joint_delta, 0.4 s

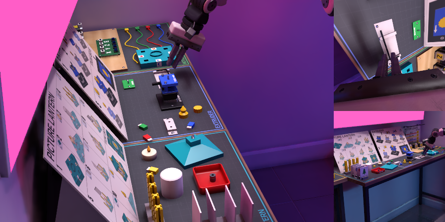R joints 83 89 -97 123 69 -59 -55, 726 -129 46, 49 9 -87, 85 16 50, 9. Torso joints 583. Camera 614 1486 763, 8 -87 -48, -100 -5 -7

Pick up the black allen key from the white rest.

R505491490496500516467501
